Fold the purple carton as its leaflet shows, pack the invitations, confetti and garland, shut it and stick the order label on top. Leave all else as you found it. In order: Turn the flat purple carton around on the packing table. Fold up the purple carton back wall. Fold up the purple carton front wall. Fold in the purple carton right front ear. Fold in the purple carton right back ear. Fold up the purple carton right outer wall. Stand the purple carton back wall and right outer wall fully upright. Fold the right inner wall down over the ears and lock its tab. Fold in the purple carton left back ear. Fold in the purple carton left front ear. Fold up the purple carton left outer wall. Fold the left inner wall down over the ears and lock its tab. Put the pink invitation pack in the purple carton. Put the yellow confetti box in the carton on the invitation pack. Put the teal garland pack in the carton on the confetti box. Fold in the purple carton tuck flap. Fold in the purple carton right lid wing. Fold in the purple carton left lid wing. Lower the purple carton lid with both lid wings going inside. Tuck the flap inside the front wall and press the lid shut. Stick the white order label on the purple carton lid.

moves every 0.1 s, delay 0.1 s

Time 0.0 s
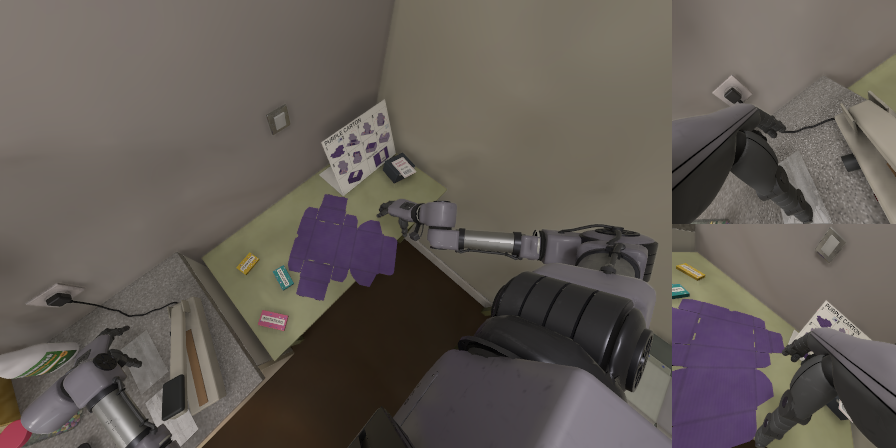C565 R554685338500600500432500573096t515488623i526605624m505606625r484606622l460602603e635603281 L350686240500600500568500427096t515512623i526395624m505394625r484394622l460398603e435640180 E457564

hold
R493496501500497500500 L500487500
R483491503500494499500 L500466500
R474487505499491498500 L499449500
R472486505499490498500 L499446500
R472485505499490498500 L501447501499502500500
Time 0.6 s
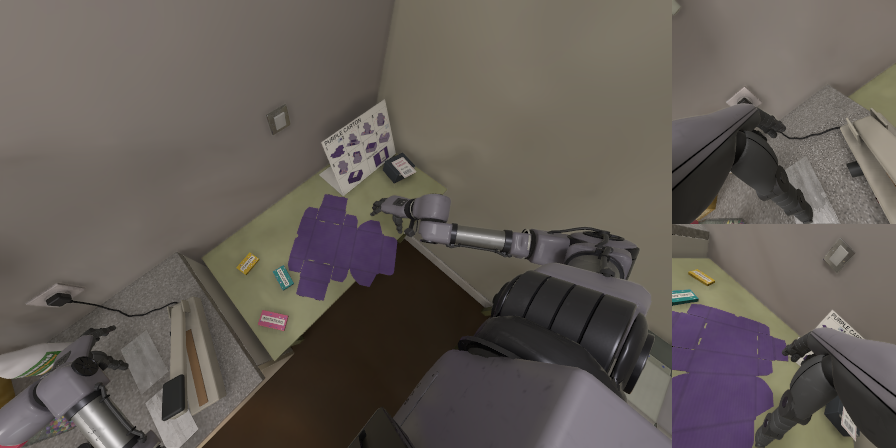C565 R547681340502600499425502566096t515488623i526605624m505606625r484606622l460602603e632608282 L350672240500600500568500427096t515512623i526395624m505394625r484394622l460398603e433638178 E457564

R473485504499490498500 L502449503499505500500
R472485504499490499500 L504457505498510499500
R472485505500490499500 L507470507496515499500
R473485505500490498500 L508483508495518499500
R473485504499490498500 L509490508496519500500
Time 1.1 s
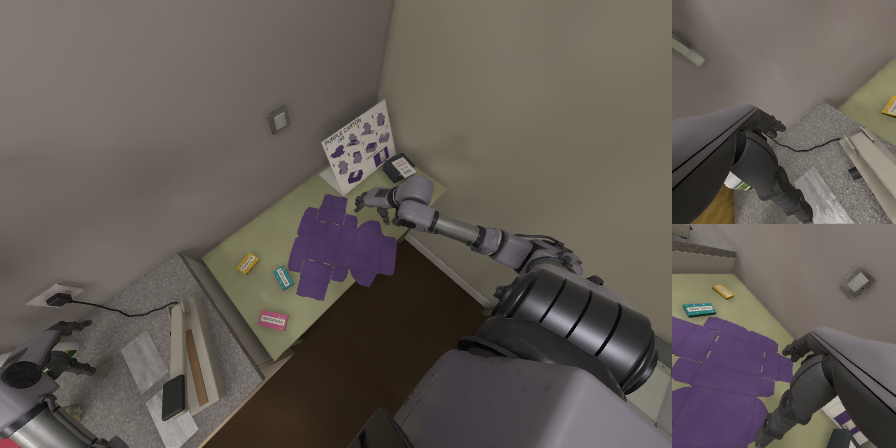C565 R533673342505600499415505552096t515488623i526605624m505606625r484606622l460602603e620623283 L353651242499600496555497417096t515512623i526395624m505394625r484394622l460398603e426633179 E457564

R473486505499490498500 L509494508496519500500
R474486505499491498500 L509497508495519500500
R473485505499491498500 L508499509495518499500
R472485505499490498500 L509500509496518499500
R472486505499490499500 L509500508496518500500
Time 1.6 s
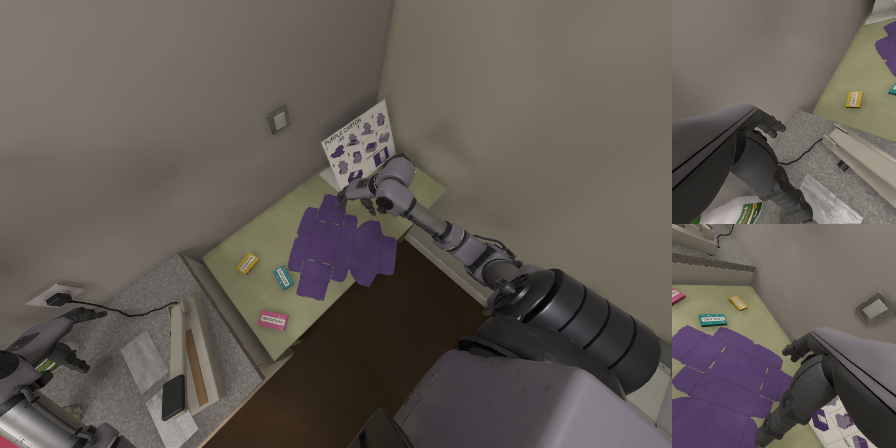C565 R519666345509600498407509536096t515488623i526605624m505606625r484606622l460602603e598637286 L357648246497599488525489404096t515512623i526395624m505394625r484394622l460398603e424630186 E457564

R473486504499490499500 L509500508496518500500
R473487505500490498500 L509501509495518500500
R471488505500490498500 L509502508495519500500
R470490505499490498500 L509502508495519500500
R471491505499489498500 L509502508495519499500
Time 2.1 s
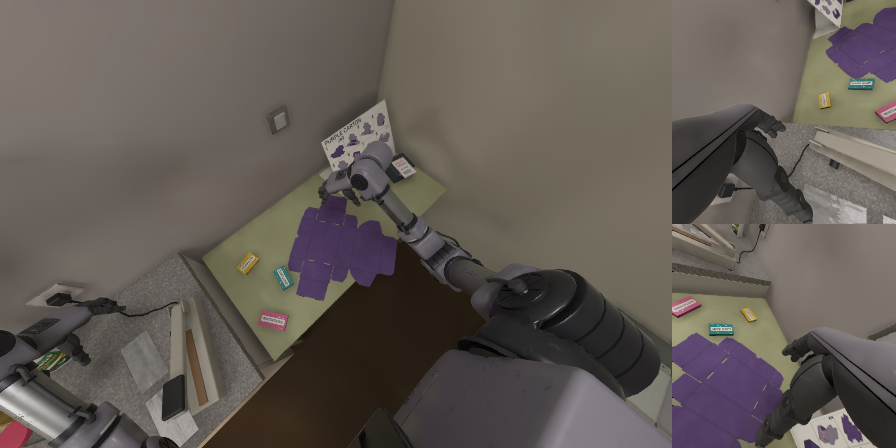C565 R505659347511599499402511518096t515488623i526605624m505606625r484606622l460602603e573643290 L362649250491598482492481402096t515512623i526395624m505394625r484394622l460398603e423627194 E457564

R471494506499489498500 L509503508495518499500
R470496505500489498500 L509503508496518500500
R470497504500489498500 L509504508496518500500
R470498504499490498500 L509505508496519500500
R470499506499490498500 L509506508495519500500
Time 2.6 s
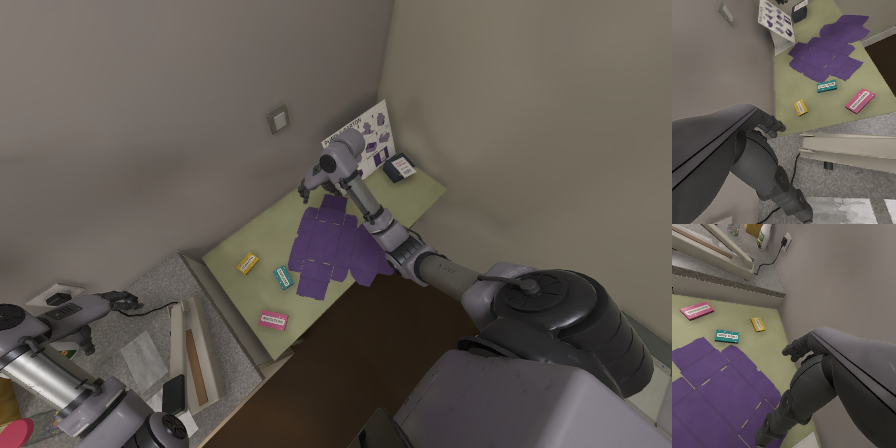C565 R490656350515599500401515499096t515488623i526605624m505606625r484606622l460602603e549640293 L366651254485596478461474412096t515512623i526395624m505394625r484394622l460398603e424624203 E457564

R470500506499489498500 L510506508495519500500
R477500504500491499500 L508505506496514500500
hold
hold
hold
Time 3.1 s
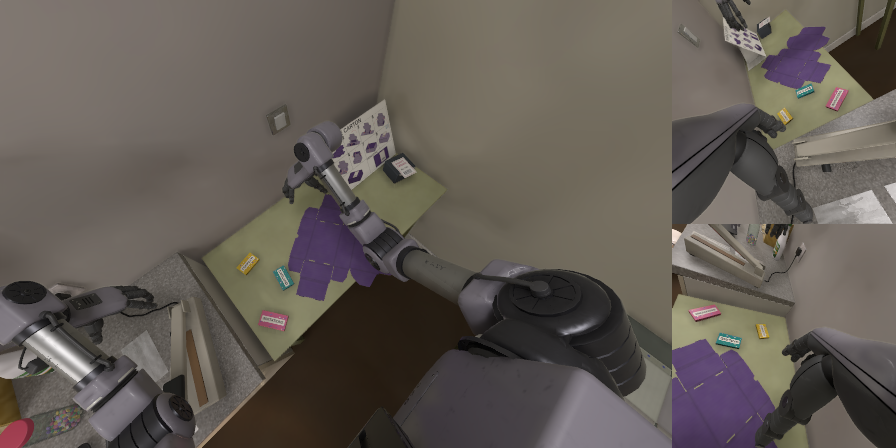C565 R479656352517598501403517485096t515488623i526605624m505606625r484606622l460602603e534634295 L369653256480595477442469425096t515512623i526395624m505394625r484394622l460398603e426622210 E457564

R500500500
B498497499
B494489498
B489477495
B483466493
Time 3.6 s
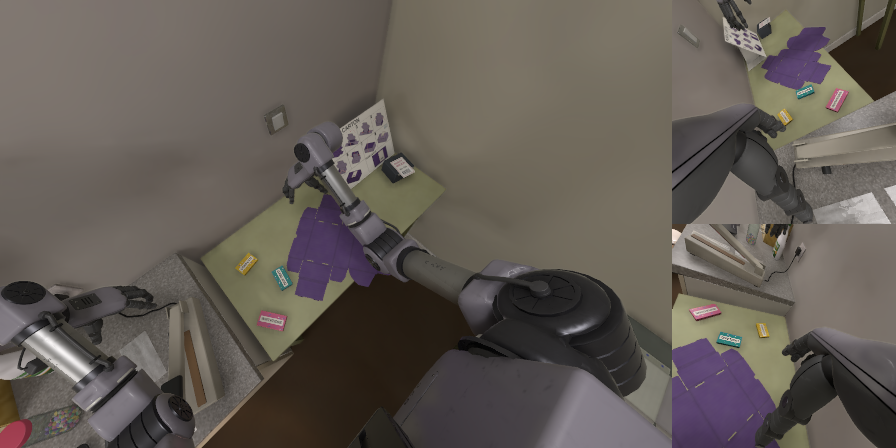C565 R479656351517599501403517486096t515488623i526605624m505606625r484606622l460602603e533634295 L369653256480595476442469425096t515512623i526395624m505394625r484394622l460398603e425622210 E457564

B478456491
B474449489
B470443488
B469440487
B468439487
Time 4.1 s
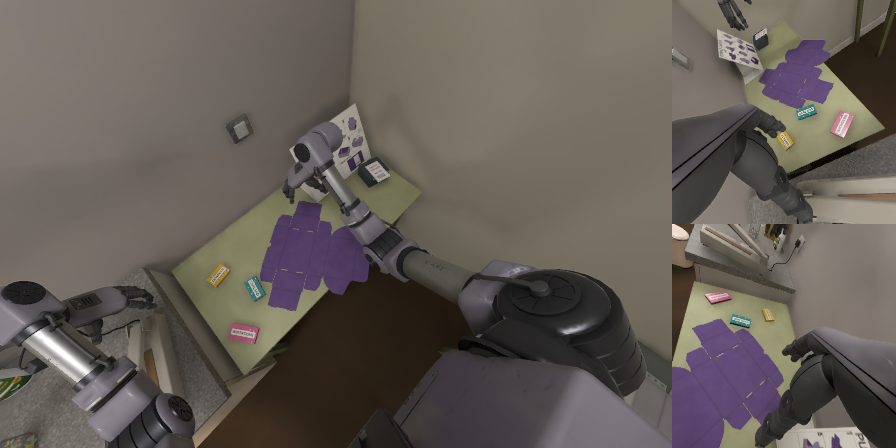C565 R479656352517599501403517486096t515488623i526605624m505606625r484606622l460602603e530634294 L369653256480595477442469424096t515512623i526395624m505394625r484394622l460398603e423622209 E457564

B470441488
B472446489
B476452490
B480461491
B485471494
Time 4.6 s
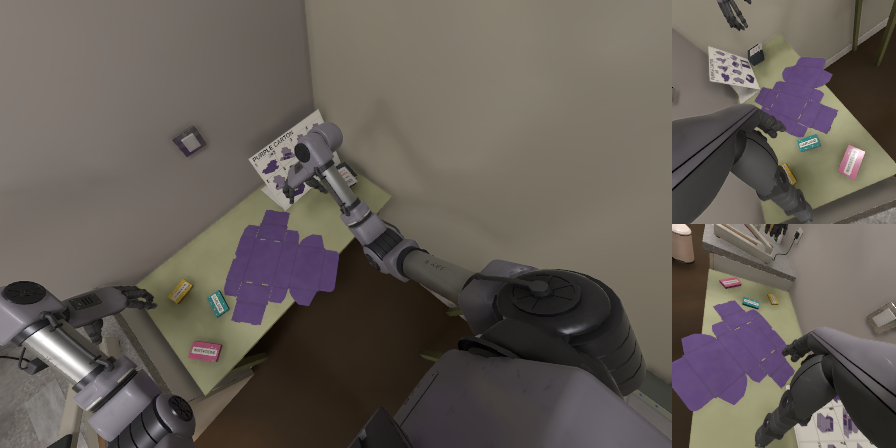C565 R479656352517598501403517486096t515488623i526605624m505606625r484606622l460602603e531634295 L370653256480595476442469424096t515512623i526395624m505394625r484394622l460398603e424622209 E457564

B490482496
hold
hold
hold
hold
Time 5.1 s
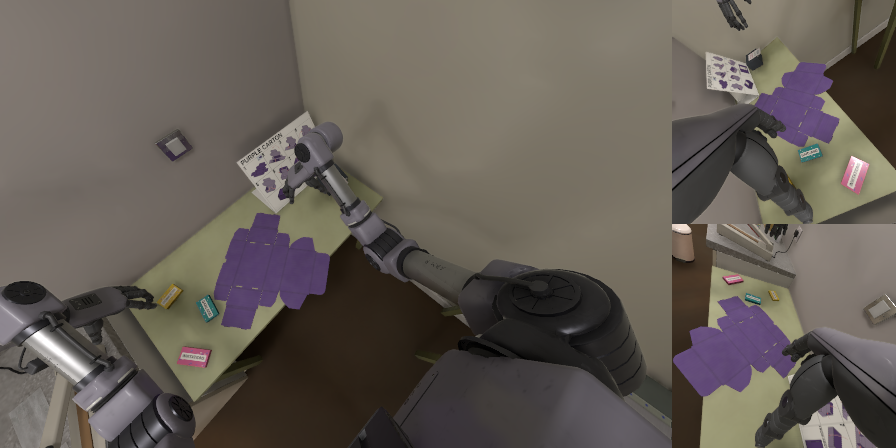C565 R479656352517599501402517486096t515488623i526605624m505606625r484606622l460602603e534634295 L369653256480595476442469424096t515512623i526395624m505394625r484394622l460398603e426622210 E457564

hold
hold
hold
R500501500 L500501500
R500505500e500505500 L500505500e500505500
R500510500e500510500 L500510500e500510500
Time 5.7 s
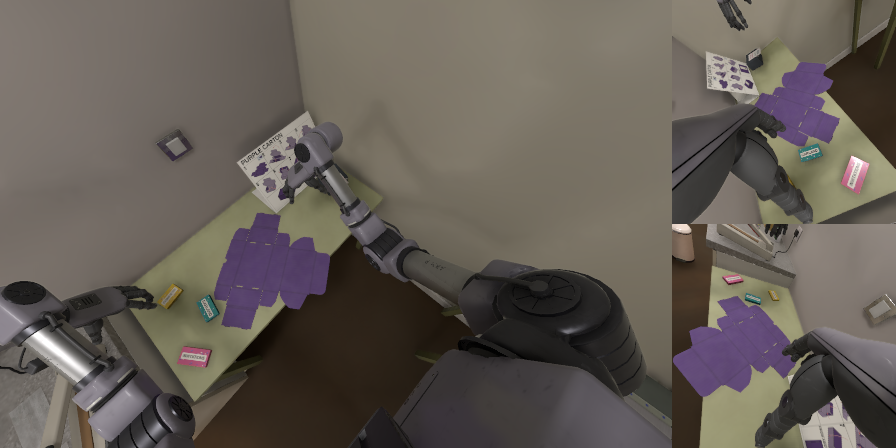C565 R479657352517599501403517486096t515488623i526605624m505606625r484606622l460602603e534634295 L369653256480595477442469424096t515512623i526395624m505394625r484394622l460398603e426622210 E457564

R500515500e500515500 L500515500e500515500
R500518500e500518500 L500518500e500518500
R500522500e500521499 L500522500e500521500
R500526499e501523499 L500526500e501523499
R500527500e501524499 L500527500e501524499
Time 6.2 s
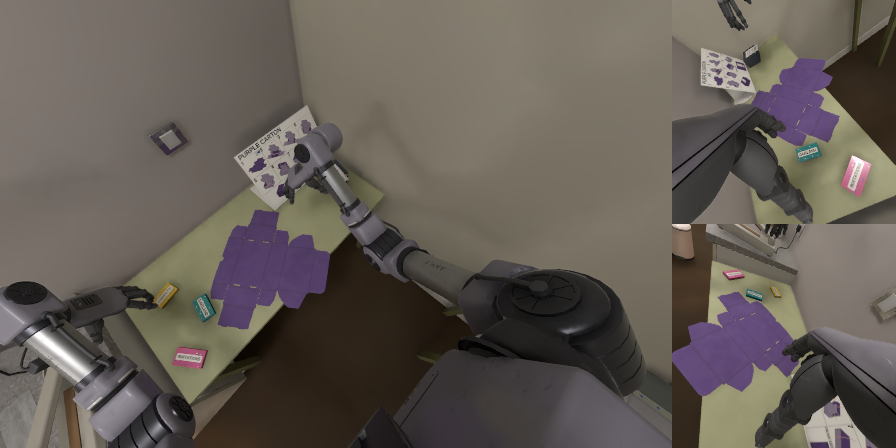C565 R479657352517599501403517486096t515488623i526605624m505606625r484606622l460602603e534633295 L369654256480595477442469424096t515512623i526395624m505394625r484394622l460398603e426621210 E457564

R500525500e501523500 L500525500e501523500
R500523500e501522500 L500523500e500523500
R500519500e500521500 L500520500e500521500
R500521500e500522500 L500521500e500522500
R500521500e500521500 L500521500e500522500
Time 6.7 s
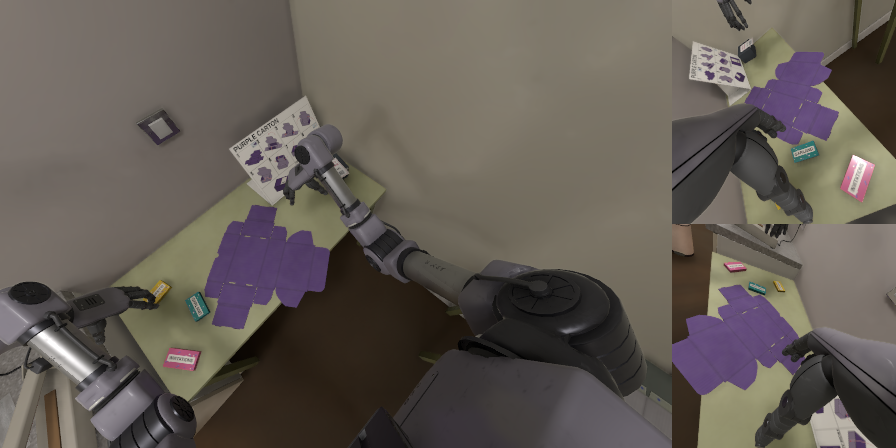C565 R479658351517599501403517486096t515488623i526605624m505606625r484606622l460602603e534634295 L369655256480595476442469424096t515512623i526395624m505394625r484394622l460398603e426621210 E457564

R500522500e500522500 L500521500e500522500
R500522500e500522500 L500522500e500522500
R500521500e500522500 L500521500e500522500
R500522500e500522500 L500522500e500522500
R500521500e500522500 L500521500e500522500
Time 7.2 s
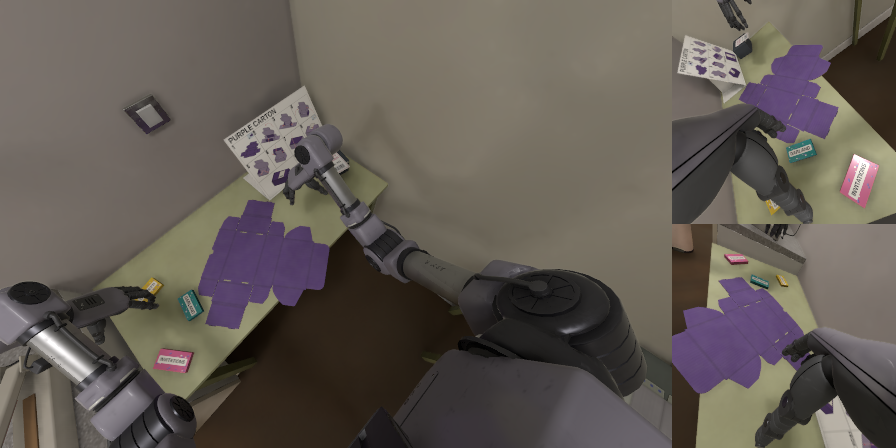C565 R479658351517599501403517486096t515488623i526605624m505606625r484606622l460602603e534634295 L369654256480595477442469424096t515512623i526395624m505394625r484394622l460398603e426621210 E457564

R500522500e500522500 L500522500e500522500
R500521500e500522500 L500521500e500522500
R500521500e500521500 L500521500e500522500
R500521500e500521500 L500521500e500522500
R500521500e500521500 L500521500e500521500
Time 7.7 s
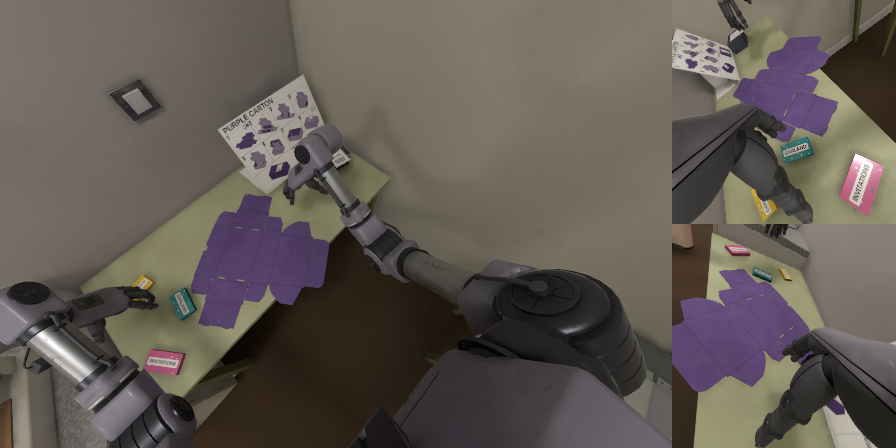C565 R479658351517599501403517486096t515488623i526605624m505606625r484606622l460602603e534633295 L369654256480595477442469424096t515512623i526395624m505394625r484394622l460398603e426621210 E457564

R500522500e500521500 L500522500e500521500
R500522500e500522500 L500522500e500522500
R500521500e500522500 L500522500e500522500
R500521500e500522500 L500521500e500522500
R500522500e500522500 L500522500e500522500
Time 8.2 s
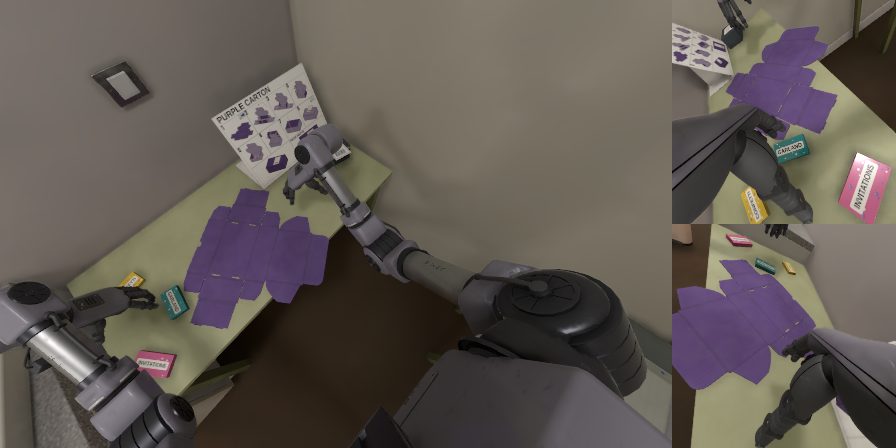C565 R479658352517599501403517486096t515488623i526605624m505606625r484606622l460602603e534633295 L369655256480595477442469424096t515512623i526395624m505394625r484394622l460398603e426621210 E457564

R500520500e500521501 L500520500e500521500
R500518500e500521501 L500518500e499521500
R500512500e499516502 L500511500e499516501
R500507501e500510501 L500507500e499510500
R500502501
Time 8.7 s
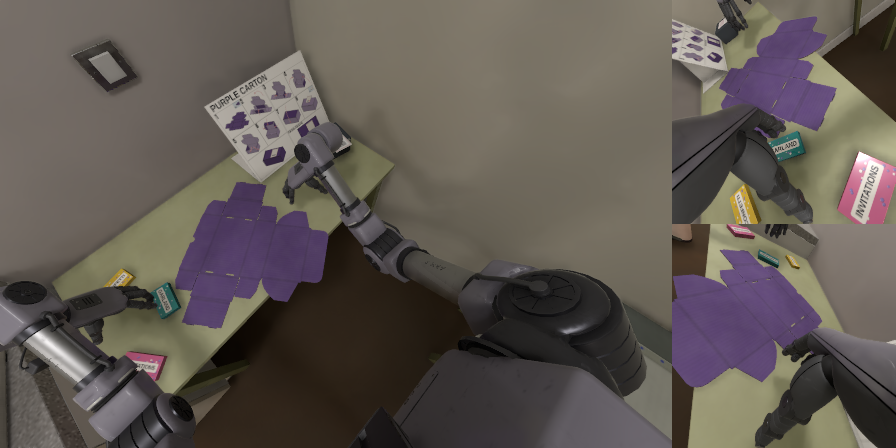C565 R479656351517599501403517486096t515488623i526605624m505606625r484606622l460602603e534634295 L369653256480595477442469424096t515512623i526395624m505394625r484394622l460398603e426621210 E457564

hold
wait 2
E505500
E525501
E557502
E591504
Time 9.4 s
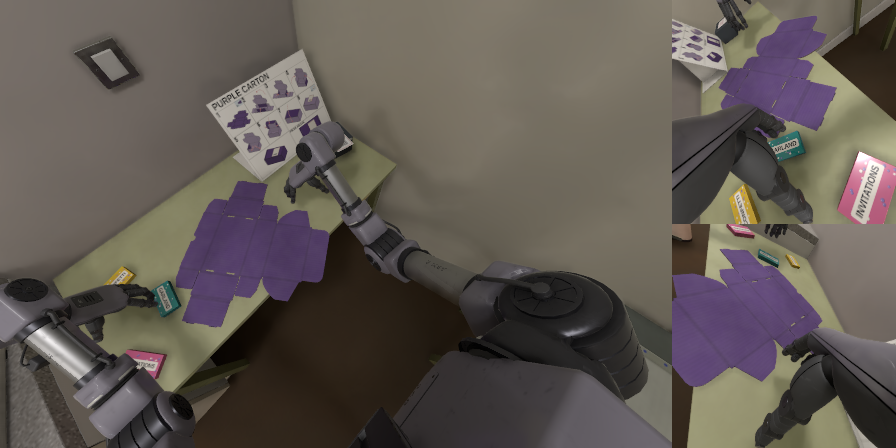C565 R482656352517599501402517488096t515488623i526605624m505606625r484606622l460602603e535634295 L370653259479595477441469426096t515512623i526395624m505394625r484394622l460398603e426622212 E458564

E616505
E625505
E617505
E591504
E555502
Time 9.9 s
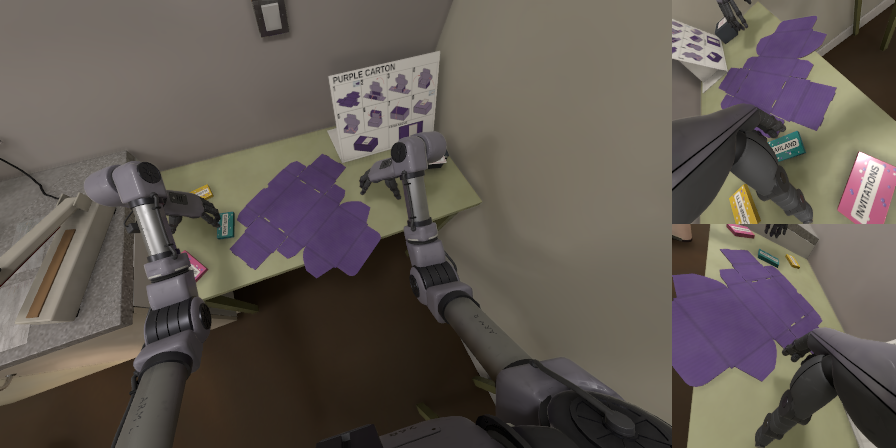C566 R546656346515599492410517540096t515488623i526605624m505606625r484606622l460602603e562634269 L402652324470595491411469467096t515512623i526395624m505394625r484394622l460398603e426622255 E489566

hold
hold
hold
hold
hold
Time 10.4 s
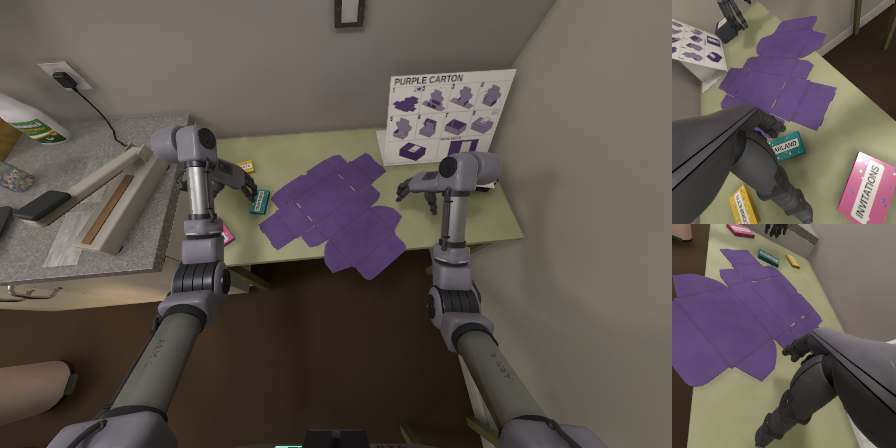C566 R566656336513599489419517557096t515488623i526605624m505606625r484606622l460602603e567634257 L421652342469595497406469485096t515512623i526395624m505394625r484394622l460398603e431622269 E500566

hold
Lt501500500i500499500
Lt524485503i501491496m500495499r500499500
Lt552455494i502480490m500483497r499490497l499497498
Lt557426475i504465476m500470490r498479491l499494496
Lt529412456i504469475m500463481r497475486l497486489
Lt493427458i502483484m500476486r497475482l496481482
Li501495494m500488490l497486486
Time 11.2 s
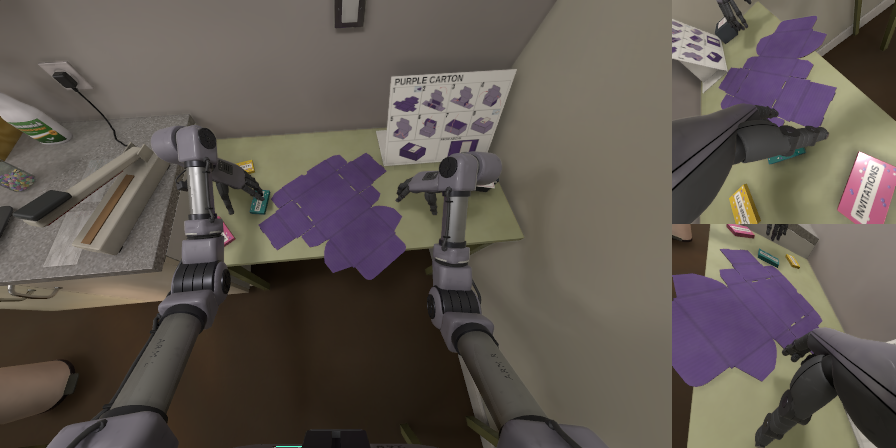C566 R566656336513599489419517557096t515488623i526605624m505606625r484606622l460602603e567634257 L421652342469595497406469485063t580441601i530363604m505363615r482374613l459393600e431622269 E500566

Lt485484491i500499498m500493493r499490491
Lt489493497r499495495
Rt501501500i500501500 Li500499499
Rt524515503i501509496m500505499r500501500
Rt552545494i502520490m500517497r499510497l499503498
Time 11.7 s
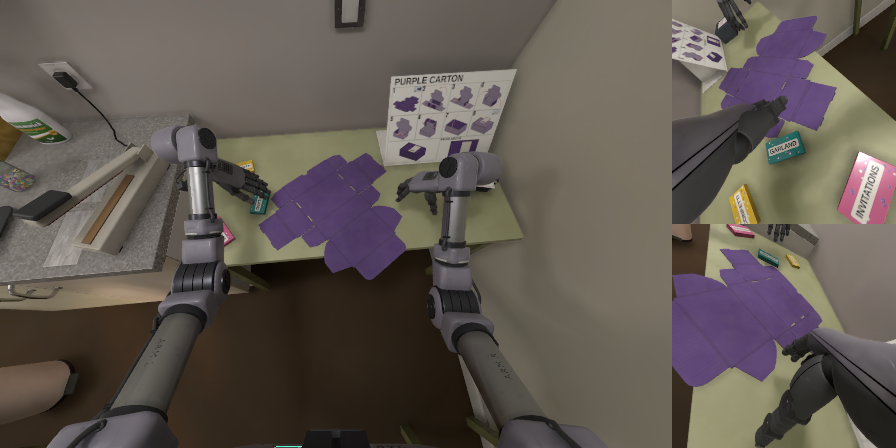C566 R566656336513599489419517557096t515488623i526606624m505606625r484606622l460602603e568634257 L421652342469595497406469485030t557397575i530357597m505347602r480355598l456381589e431622269 E500566

Rt557573475i504535476m500530490r498521491l499506496 Lr500500499
Rt529588456i504531475m500537481r497525486l497514489
Rt493573458i502517484m500528481r497526482l496519482 Lr500501500
Rt480542475i501505494m500514489l497514486
Ri500501498m500506494r499510490
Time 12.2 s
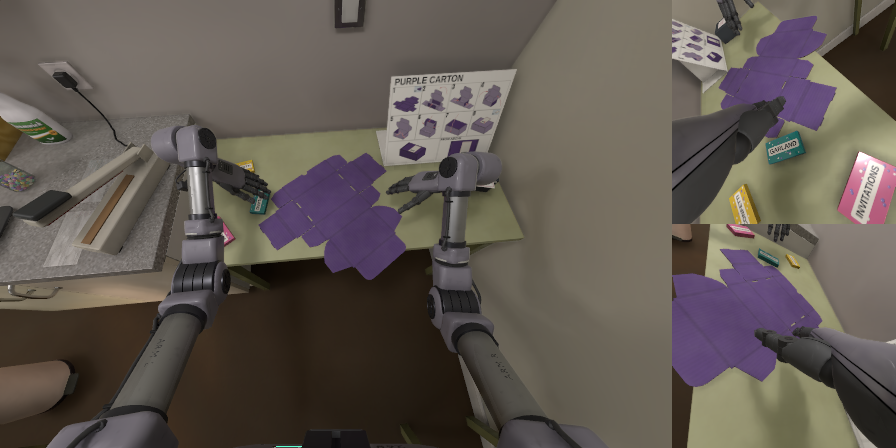C566 R566656336513599489419517557045t576585584i530642599m505648608r481635608l458614594e568634257 L421652342469595497406469485030t556396574i530357597m505347602r480355597l456381589e431622269 E500566

Rt489507497r500503496 Lr500499500
R500505500i500501499r500500499 L500504501500501501500
R499520500499500498500r500499500 L500518502501502504500
R498535501498500496500r500503495 L501532503501503507500
R498541501498500495500 L502539502501504509500
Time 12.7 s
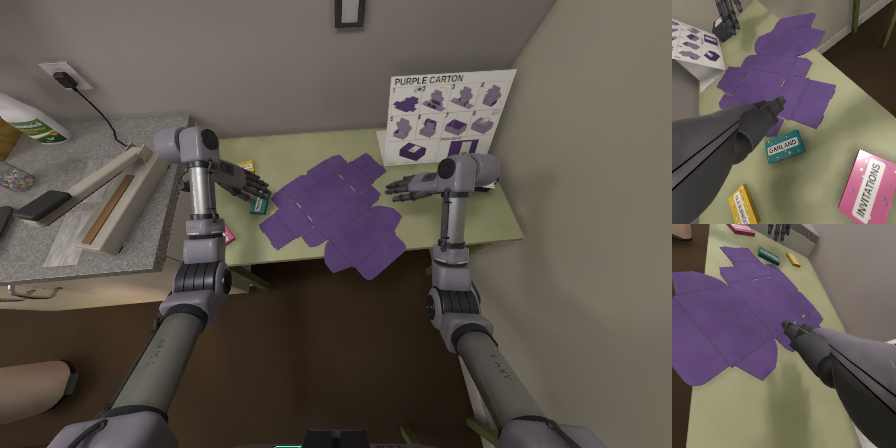C566 R566659336514598488420518557030t556604575i530643597m505653602r480640603l456619589e567634256 L421655342467594498407467486030t556396574i530357597m505347602r480355597l456381589e432622269 E500566

R499539501499500496500 L502536503501505508500
R500530501 L501529502
R499524500500499499500 L500523501
R499519500 L500519500
R499517500 L500517500
